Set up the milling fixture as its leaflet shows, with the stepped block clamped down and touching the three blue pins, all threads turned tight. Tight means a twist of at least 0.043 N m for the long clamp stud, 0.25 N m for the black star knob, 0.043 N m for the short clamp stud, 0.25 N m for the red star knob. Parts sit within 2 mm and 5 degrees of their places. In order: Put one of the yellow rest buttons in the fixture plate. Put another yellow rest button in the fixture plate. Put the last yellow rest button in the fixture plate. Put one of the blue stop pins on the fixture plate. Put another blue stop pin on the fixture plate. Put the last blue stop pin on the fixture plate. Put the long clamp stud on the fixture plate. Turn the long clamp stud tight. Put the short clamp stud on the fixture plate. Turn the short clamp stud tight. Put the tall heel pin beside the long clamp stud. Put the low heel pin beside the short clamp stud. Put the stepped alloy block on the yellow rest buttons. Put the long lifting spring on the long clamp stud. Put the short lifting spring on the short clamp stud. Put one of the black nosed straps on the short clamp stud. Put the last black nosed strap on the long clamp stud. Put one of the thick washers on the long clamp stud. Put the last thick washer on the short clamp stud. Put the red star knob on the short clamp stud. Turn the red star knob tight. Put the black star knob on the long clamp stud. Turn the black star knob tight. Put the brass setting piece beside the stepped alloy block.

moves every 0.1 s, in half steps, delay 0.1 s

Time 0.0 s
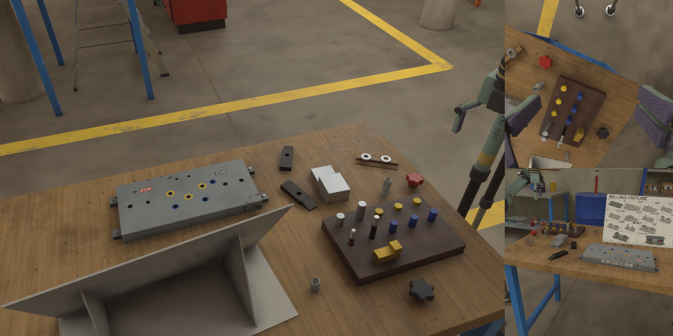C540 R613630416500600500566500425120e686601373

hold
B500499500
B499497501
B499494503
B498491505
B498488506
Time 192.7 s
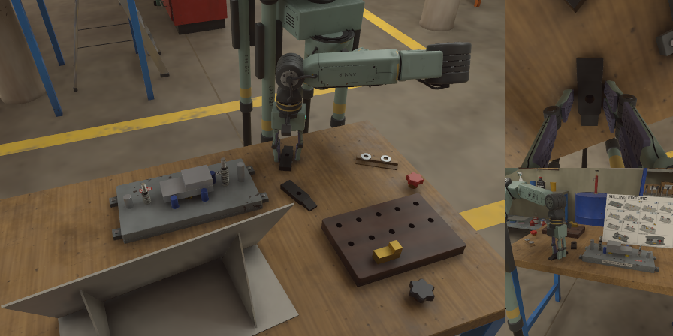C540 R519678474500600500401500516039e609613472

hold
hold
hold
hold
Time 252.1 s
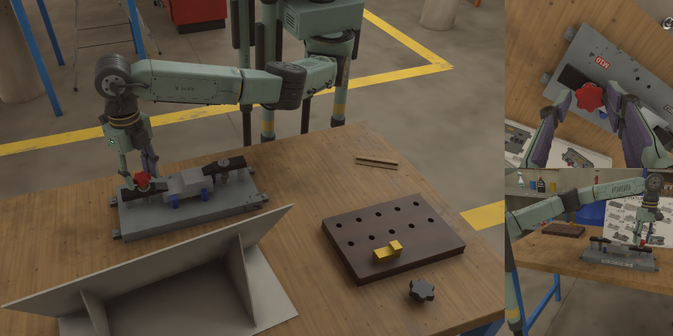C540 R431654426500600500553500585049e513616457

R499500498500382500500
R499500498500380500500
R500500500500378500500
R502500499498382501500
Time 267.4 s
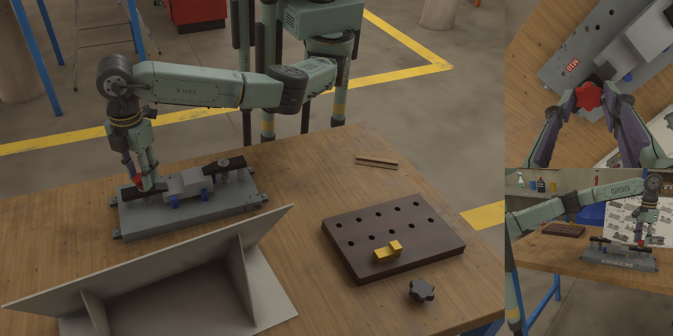C540 R432655426500600500590500455040e514618456

R500500500500504500512
hold
hold
hold
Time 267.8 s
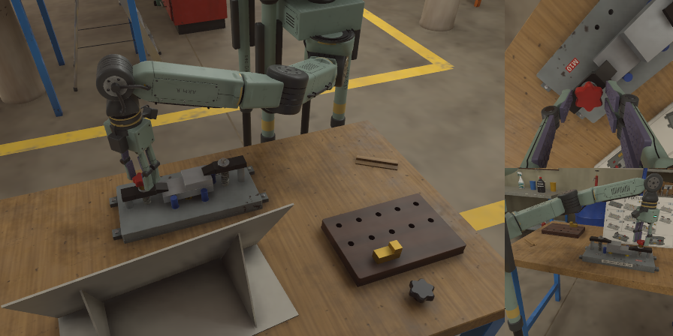C540 R432655426500600500589500454050e514618456

hold
hold
R502488499
R504468498
R522452490500490500500
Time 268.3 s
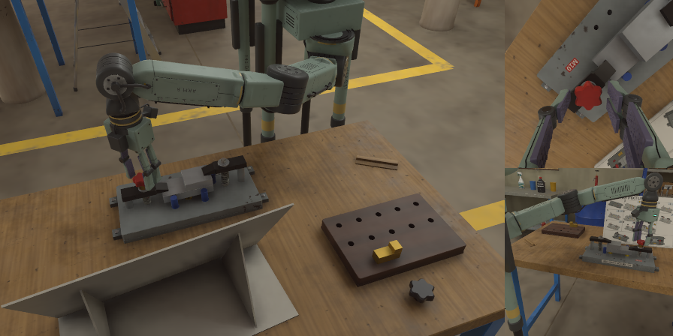C540 R432653426500600500589500454052e514618456

R553450476500476500500
R582460463500462500500
R599470456500456500500e584492472
R604478454500454500520
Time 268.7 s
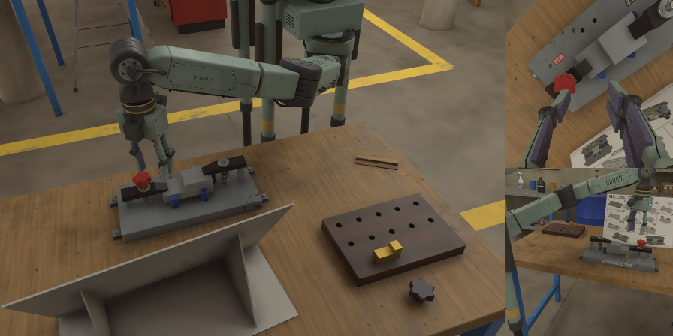C540 R444644421500600500596500472052e521613454

R604482454502452499500
R602480454502452499500
R604478454502452499500
R604480454499454498500
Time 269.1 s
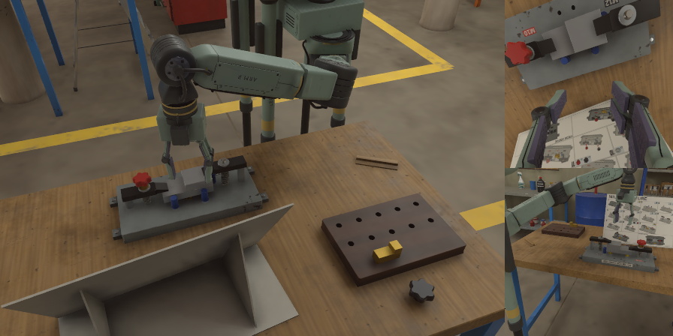C540 R466639412499600500600501505067e538612450

R602482454499454498500
R602482454500454500500
R604480454502454499500
R602480454502454499500
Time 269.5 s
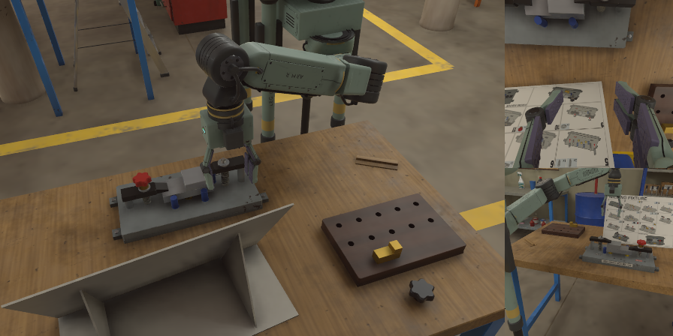C540 R487636402499600500593501538072e554610450

R602480454500454500500
R604484454499454498500
R604488454499452498500
R600506455499454498500
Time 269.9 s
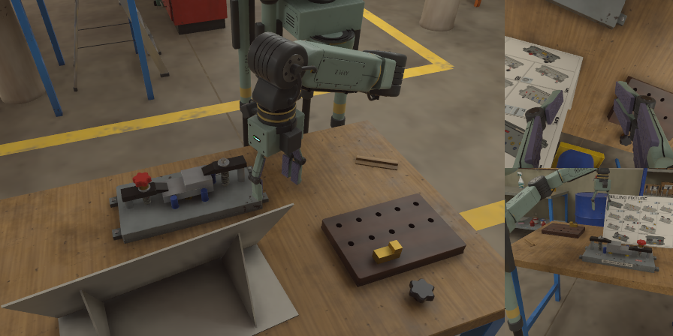C540 R509632393500600500575500566072e565608452

R595530458500456500500
R595548458500458500500
R591554459500458500500
R593554459499458498500
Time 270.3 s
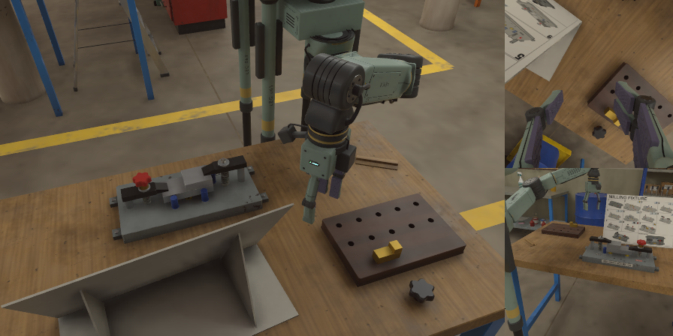C540 R529638384500600500551500586072e574610453

R591552459499458498500
R595554458500458500500
R593554459500458500500
R591554459500458500500
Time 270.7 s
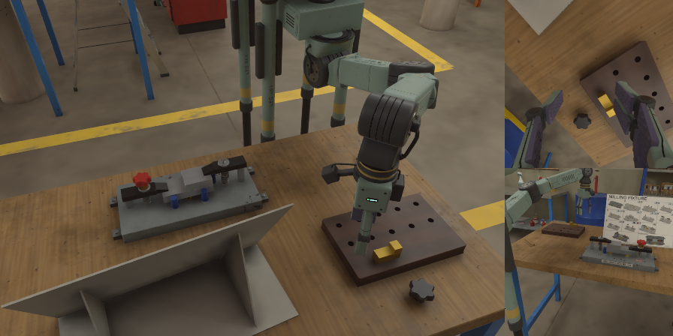C540 R548649376500600500522500597072e582616454

R591552459499458498500
R588554461499460498500
R584556463497462499500
R569552469497470499500
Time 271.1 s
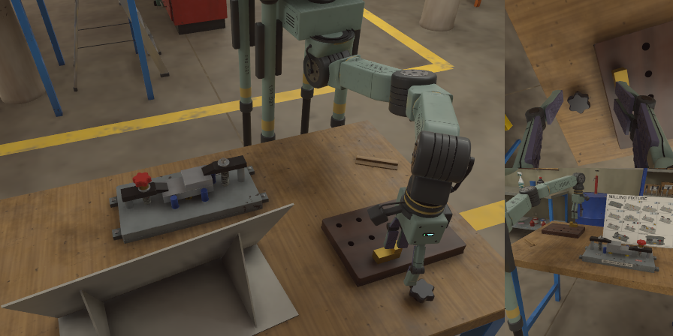C540 R567661368500600501493499600072e585621453

R549540478499478498500
R525522487499488498500
R508508494
hold
